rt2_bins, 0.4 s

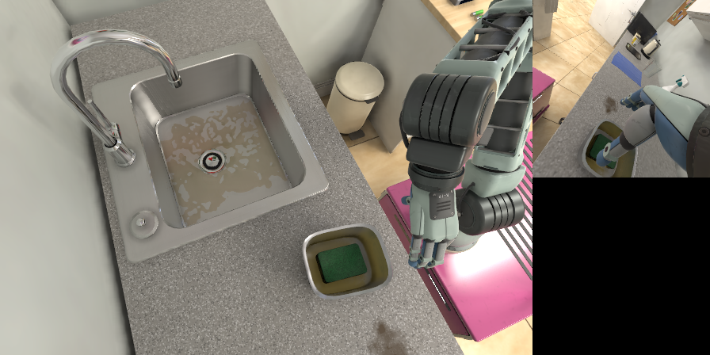R 633 -75 218, 0 0 -100, 18 98 0, 81, tips 13 -10 103, 17 85 105, 3 89 105, -10 91 102, -23 88 86. Camera 908 -59 709, -15 -36 -92, -93 37 0

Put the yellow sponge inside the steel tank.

1 128 128 128 128 128 128 0 128 128 128 128 128 128 128 128 128 128 128 128 128 128 128
